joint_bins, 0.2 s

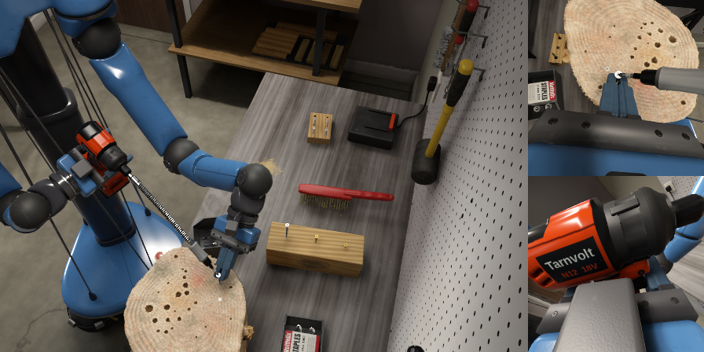R joints -25 26 114 90 -90 -6, 371 168 413, -42 91 0, 76 35 -55, 65. L joints 22 40 85 47 -104 126, 685 287 252, 44 -58 -68, -80 -60 -1, 4. Torso joints 738. Base. Camera 1134 203 1214, -55 24 -80, 42 91 -2

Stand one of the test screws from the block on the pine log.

128 128 128 128 128 127 173 128 128 128 128 128 128 0 128 128 128 128
